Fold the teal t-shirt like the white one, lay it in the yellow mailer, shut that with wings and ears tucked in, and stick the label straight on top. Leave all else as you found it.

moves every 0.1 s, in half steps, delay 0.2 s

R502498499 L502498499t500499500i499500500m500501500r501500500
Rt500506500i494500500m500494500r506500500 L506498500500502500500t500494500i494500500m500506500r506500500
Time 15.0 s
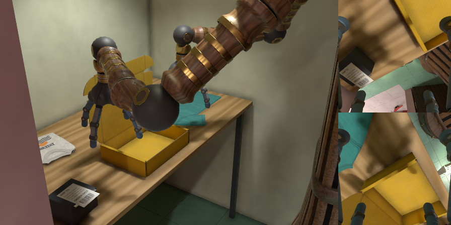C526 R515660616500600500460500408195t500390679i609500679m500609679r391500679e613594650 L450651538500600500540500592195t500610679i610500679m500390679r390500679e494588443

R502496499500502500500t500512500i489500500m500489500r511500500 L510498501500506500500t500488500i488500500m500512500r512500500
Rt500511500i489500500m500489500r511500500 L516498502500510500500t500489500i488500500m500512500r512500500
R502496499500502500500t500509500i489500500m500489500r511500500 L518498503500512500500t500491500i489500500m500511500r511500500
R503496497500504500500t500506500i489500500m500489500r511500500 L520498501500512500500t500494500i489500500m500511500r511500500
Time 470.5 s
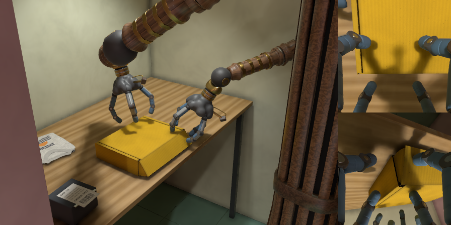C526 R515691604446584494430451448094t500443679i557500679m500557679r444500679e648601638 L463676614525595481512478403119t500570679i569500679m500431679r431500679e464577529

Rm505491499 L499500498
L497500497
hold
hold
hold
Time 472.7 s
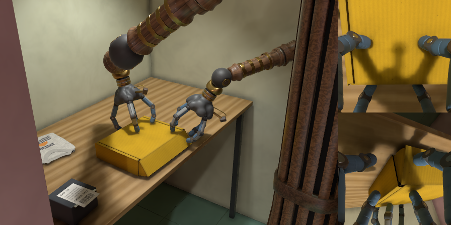C526 R514691605444583495431450447093t500443679i558500678m501556679r444500679e649602638 L464686612525595482512478403119t500570679i569500679m500431679r431500679e469581530

R492508506512500510500 L501500498
R492508506512502510500i494500500m502493499
R494508507512502508500i493500500 L503500497
R494508507512502508500m500495500 Lm502500500
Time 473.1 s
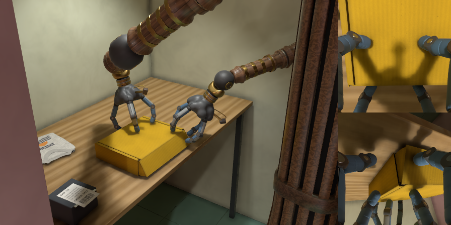C526 R513690605438579499435449444091t500443679i558500678m503554678r444500679e652603635 L464686612525595482512478403120t500570679i569500679m499430679r430500679e469581530

R492508506511504507500 Lm503500501
R492508506511504507500m499497500 L505500497m503501501r501501500
R494508507511504505500i493500501m499498500 Lm504501501
R494508507511504505500i492500501m498499500 Lm504502500r502502500
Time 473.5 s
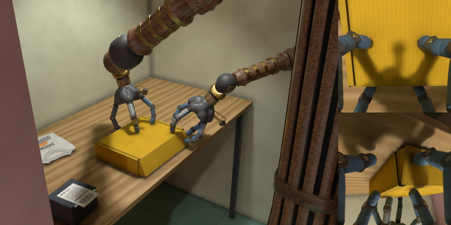C526 R512690606435576503437448442090t500443679i558500678m503553678r444500679e653605631 L464686612524595482513478403121t500570679i569500679m498429679r429499679e469581530

R492508508509504507500m498499500 Lm505503500r503502500
R492506508509504507500m498500500
R494504507509504507500m498501500
R494504507509504507500 Lm506503500r504503500
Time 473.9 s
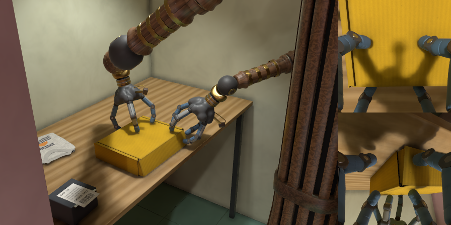C526 R512690606433574506438448441090t500443679i557501679m501553678r444500679e654606629 L464686612524595482513479403121t500570679i569500679m498429679r429499679e468581530

R493504504509504507500i493498499m499503500 Lm506504500
Lm507504500
R495502505505504504500 Lr505503500
Lm507505499
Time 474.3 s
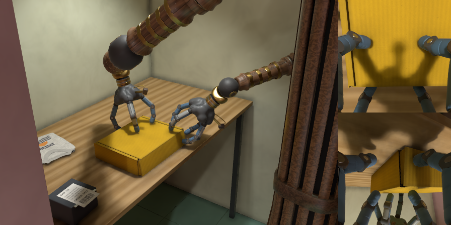C526 R511691607431572508439449439092t500443679i556501679m499555679r444500679e656607626 L464686612524595482513479403121t500570679i569500679m498429679r429499679e468581530

Ri493497500
Ri493497499m501501500 L507500496m507505499
Ri493496499
Lm507505500r505503500
R495502505 Lm507505500
R494502507
R492502508i492496500 Lm507506500e499494510
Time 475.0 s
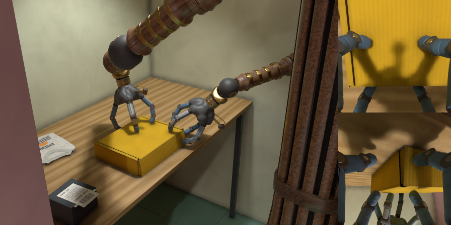C526 R511690607431572509439449439094t500443679i558501679m500557679r444500679e656607626 L463686612524595482513479403121t500570679i569500679m500429679r430500679e468581530

R489502509 L510500494
R489502509 Lr504504499
R491500510i490496499 L512502495499502498500m507506500
R491500510i490497499
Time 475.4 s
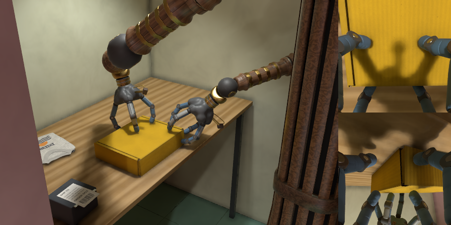C526 R510690608431572509439449439094t500443679i559500679m500557679r444500679e655608626 L463686612524596482513479403121t500570679i569500679m500429679r430500679e468580529

Ri489497499
R494502507 Lm507507500r504503500
Ri488499499
hold
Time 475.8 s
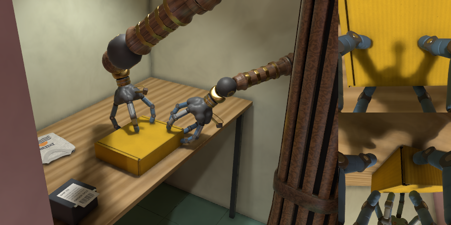C526 R509690608431572509439449439094t500443679i559498679m500557679r444500679e654607627 L463686612524596482513479403121t500570679i569500679m500429679r430500678e468580530

hold
R493502509i487500498 L512500493
hold
R492500508i486500498
R492500508i486501498 Lm508508499
R491500510 L512502493
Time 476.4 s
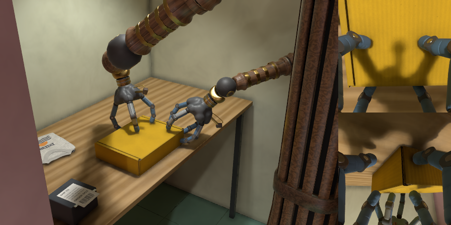C526 R509690608431572509439449439094t500443679i558499679m500557679r444500679e654608627 L464686612524596483513479403121t500570679i569500679m500429679r430500679e467581529

R491500510 Lr504503500
Ri485503498
Lm509509500
Ri484503498
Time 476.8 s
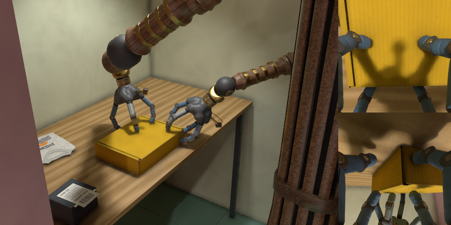C526 R508690609431572509439449439094t500443679i559498679m500557679r444500679e653607628 L463686612524596483514479403121t500570679i569500679m499429679r430500679e467581529

Ri483504498 Lm510509500r505503500
Ri483504497
Ri482504497 Lm510510499
Ri482504497
Lm511510499
Ri481505497
Lm511510499
hold
R493500504i480505496 Lm511511499
R495498503 Lr506503500
R498498501i480505496 L512502495m512511499
R502496499i480505496
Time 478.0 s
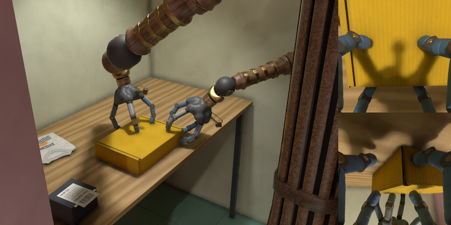C526 R509690609431572509439450439094t500443679i558499679m500557679r444500679e653607627 L463686612523596483514479403121t500570679i569500679m499429679r430500679e467581529

R506496493i480505496 L510502494
R506494493 L510502494
R508494492 L507500496r502501500
R509494490i485505496 Lm507509499
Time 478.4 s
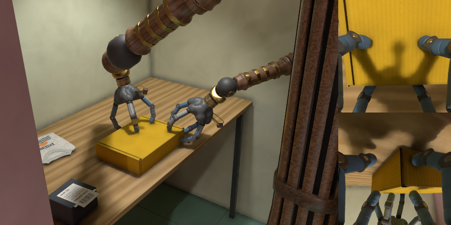C526 R510690608431572510439450438094t500443679i554500679m500557679r444500679e655607626 L463686612524595482514479403119t500570679i570500679m502431679r433501679e468580529

R508494492i488505497 L505502497r499500500
R508496494i492503498 Lm505508499r497498500
R506498493i496502498 L503500497m504507499r496498500
R504496495i499500499 Li498498500m503505499
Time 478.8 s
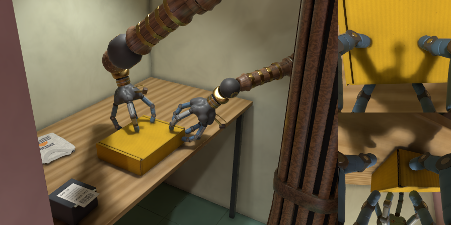C526 R512690606430571510439450439094t500443679i547503677m500557679r444500679e657607625 L463686613525595482513478403117t500570679i571501679m505433679r434502679e468580530

Ri501500500
Ri504499501 Li498498500m501502500
Ri505499501 Li498499500
Ri505498501 L502498499i500501500m500500501
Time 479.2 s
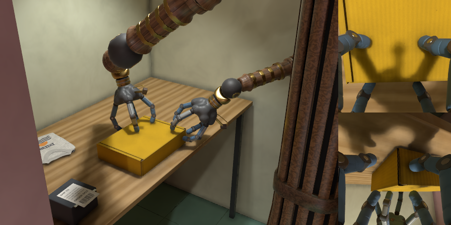C526 R513689606430571511439449439094t500443679i547503677m500557679r444500679e658607625 L464686612525595481512478403115t500570679i570499679m507435678r431500679e468580531

Ri506498501 Lm499499500
Ri506498501 Lm498498500
Lm495497500
L503496497m495496500
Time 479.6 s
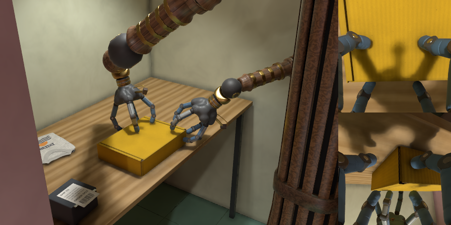C526 R513689606430571511439449439094t500443679i552501678m500557679r444500679e658608625 L464686613525595481512478403115t500570679i569500679m506435679r431500679e468580531

Lm496497500
hold
hold
L501490498
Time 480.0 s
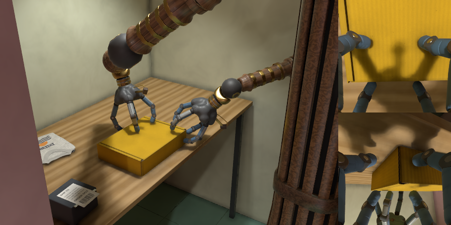C526 R513689606430571511439449439094t500443679i556500679m500557679r444500679e658608624 L464686612525595481512478403119t500570679i569500679m501431679r431500679e468580530

L501478498
L501464498
L502450499t500497500i497500500m500503500r503500500
L501438496t500492500i492500500m500508500r508500500
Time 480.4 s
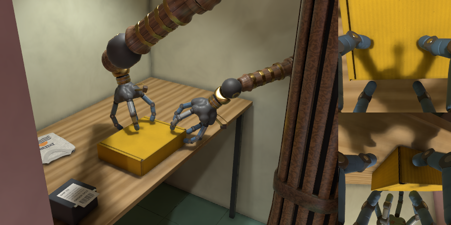C526 R513689606430571511439449439094t500443679i556500679m500557679r444500679e658608624 L464682613524595481512478403119t500570679i569500679m500431679r431500679e466580529

L501432498t500488500i488500500m500512500r512500500e477476492
L501430498t500488500i488500500m500512500r512500500e477474494
L501432498t500488500i488500500m500512500r512500500e480476497
R502500499 L501438498t500488500i488500500m500512500r513500500
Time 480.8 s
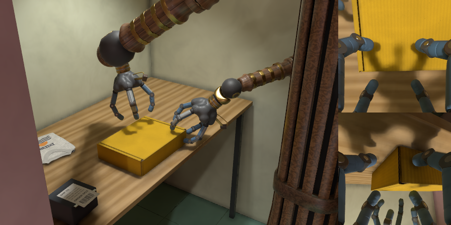C526 R513689606430571511439449439094t500443679i556500679m500557679r444500679e658608624 L464668612524595482512478403098t500558679i559500679m500441679r441500679e461576525

L501446498t500488500i488500500m500512500r513500500
L503460497t500488500i488500500m500512500r513500500
L502472499t500488500i488500500m500512500r513500500
L501486498t500488500i488500500m500512500r513500500
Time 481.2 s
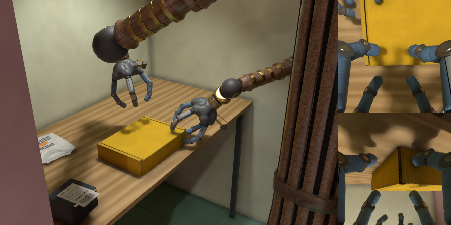C526 R513689606430571511439449439094t500443679i556500679m500557679r444500679e658608624 L464657612524595482512478403069t500544679i546500679m500455679r455500679e458572522

Lt500497499i496500499m500504499r505500498
Lt500489495i484500493m500516493r517500493
Lt500498500i496500500m500504500r503500500
L502498499t500494498i491500497m500509497r509500497
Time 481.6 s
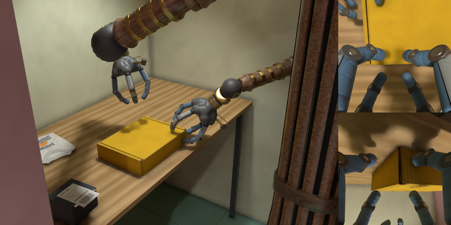C526 R513689606430571511439449439094t500443679i556500679m500557679r444500679e658608624 L464655612525595481512478403048t500533678i534500677m500466677r468500677e458572523

Lt500489495i484500493m500516493r516500492
Lt500502502i503500502m500497502r497500502
L502498499t500501501i501500501m500499501r499500501
L507496504502498499500t500508505i511500506m500489506r487500507
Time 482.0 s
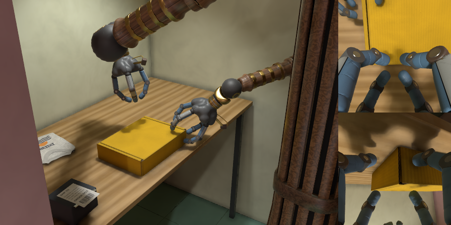C526 R513689606430571511439449439094t500443679i556500679m500557679r444500679e658608624 L464655612525595481512478403024t500523674i521500673m500480673r481500672e458572523

L512494508503498497500r493500503
L518494511505496495500
L523492515506496493500
L526488520508494494500e513516504
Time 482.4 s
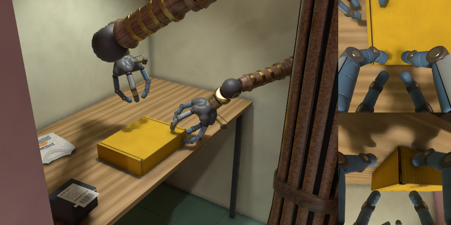C526 R513689606430571511439449439094t500443679i556500679m500557679r444500679e658608624 L466654614527595484513480403042t500531679i531500678m500469678r469500679e458573523

L529486523508492492500e518522503
L532484526511490491500e518524501
L534480528511490489500e518524501
L536476529512488487500e523528500
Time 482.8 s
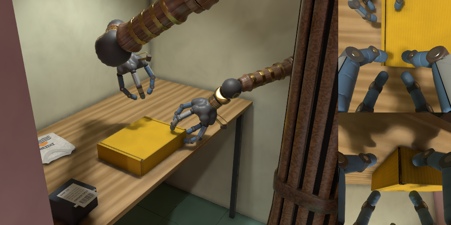C526 R513689606430571511439449439094t500443679i556500679m500557679r444500679e658607624 L471652619532594490517484403043t500531679i531500679m500469679r469500679e461576522

L535474530514486487500e525530499
L535470532514484485500e528530497
L531468531515484483500e530534498
L527464530515482483500e531536494
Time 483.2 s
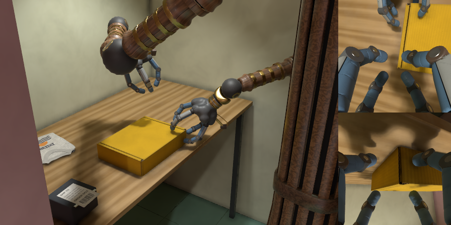C526 R513689606430571511439449439094t500443679i556500679m500557679r444500679e658607624 L480646628543590504527492404043t500531679i531500679m500469679r469500679e467584521

L524462527515480481500e533538493
L518460524516478480500e536538489
L511458522516476480500e541538488
L502458517516472480500e543538487
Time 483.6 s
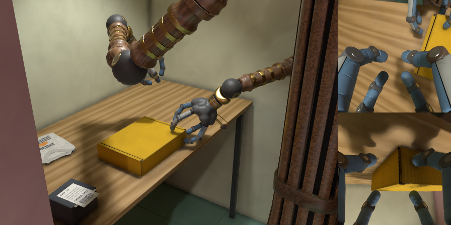C526 R513689606430571511439449439094t500443679i556500679m500557679r444500679e658608625 L485639634552583519538497407043t500531679i531500679m500469679r469500679e472590520

L495460511514472479500e544540485
L487464503515470477500e546540484
L478466496513468477500e548540482
L470468488513468477500e551538481
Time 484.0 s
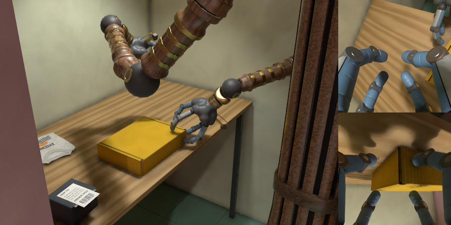C526 R513689606430571511439449439094t500443679i556500679m500557679r444500679e658608624 L484628638559570541558499419043t500531679i531500679m500469679r469500679e484601515

L464476480513466477500e553538479
R501498498 L458482470511466476500e556536478
L453488460509464475500e556534476
L447496450506462477500e559534473
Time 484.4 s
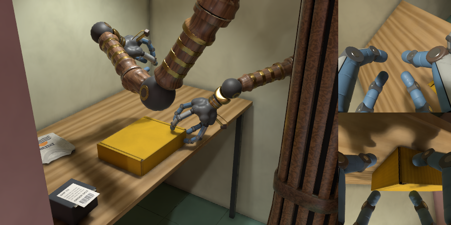C526 R513689606430571511439449439094t500443679i556500679m500557679r444500679e658607624 L477623636557557559575494434043t500531679i531500679m500469679r469500679e493608511

L444504439504462476500e560532471
L445510429504462476500e562528471
L444518418503462476500e562526469
L444526408502462478500e563524468
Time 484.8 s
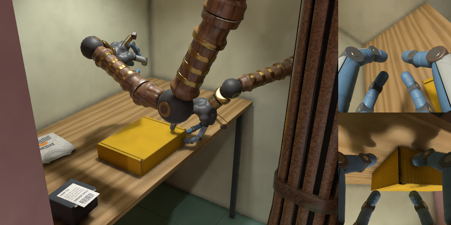C526 R513689606430571511439449439094t500443679i556500679m500557679r444500679e658608625 L465622625547544576588481456043t500531679i531500679m500469679r469500679e506616505

L447532400500462479500e565522466
L453538392498460479500e565518466
L458542383498462479500e566514464
L464544376495462480500
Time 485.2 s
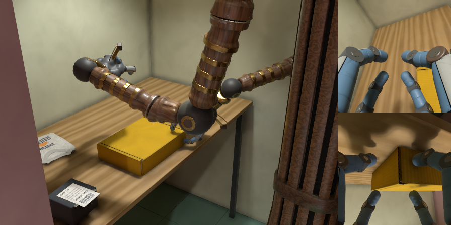C526 R513689606430571511439449439094t500443679i556500679m500557679r444500679e658608625 L452628605529537588593466483043t500531679i531500679m500469679r469500679e521621498

L469546371493462481500
L476546367492464483500
L483544365492466483500
L490544362492466483500e560502463
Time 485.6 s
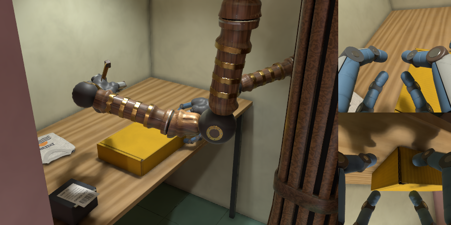C526 R513689606430571511439449439094t500443679i556500679m500557679r444500679e658607625 L443638578508538592587452512043t500531679i531500679m500469679r469500679e536624489

L496540362492466485500e559498458
L504540358489468487500e561496461
L509534361489470487500e557494466
L512528373491472489500e552494471
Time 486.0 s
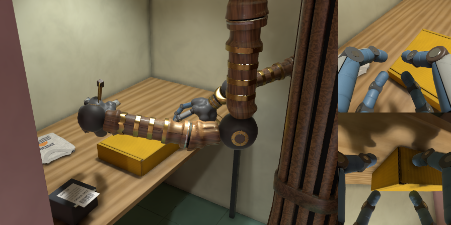C526 R513689606430571511439449439094t500443679i556500679m500557679r444500679e658607625 L440649544488545589573443538043t500531679i531500679m500469679r469500679e553624479

L515524378490474491500e549492472
L520520383490476491500e545490473
L522516390490478491500e542488474
L522512398490478491500e540490476
